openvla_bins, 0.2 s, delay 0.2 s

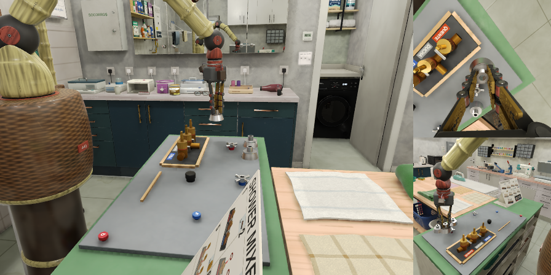R 40 -124 1152, 4 94 33, 73 -25 64, 21. Base. Camera 1307, -2 -94 -33

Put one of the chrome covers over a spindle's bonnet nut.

99 124 121 128 107 121 29 128 128 128
